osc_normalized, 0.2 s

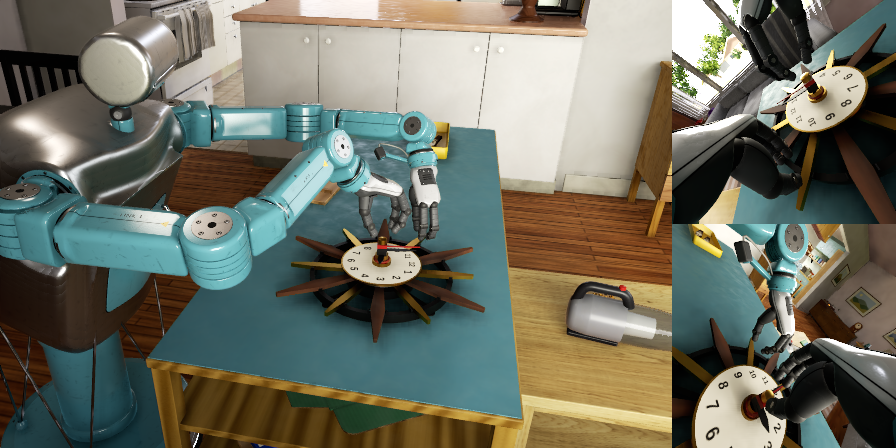R 664 97 125, 9 6 -99, 82 56 11, 27, tips 15 26 125, 24 68 125, 6 67 125. L 732 222 62, 0 0 -100, -41 91 0, 25, tips 16 -27 124, 21 -66 125, 4 -66 125. Base. Camera 772 -893 655, -18 87 -47, 98 21 1

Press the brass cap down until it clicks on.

[0.000, 0.000, 0.074, 0.000, 0.000, 0.000, 0.45, 0.000, 0.000, 0.000, 0.000, 0.000, 0.000, 0.000, 0.000, 0.000, 0.000, 0.000, 0.000, 0.000, 0.000, 0.000, 0.49, 0.000, 0.000, 0.000, 0.000, 0.000, 0.000, 0.000, 0.000, 0.000, 0.000, 0.000, 0.000]
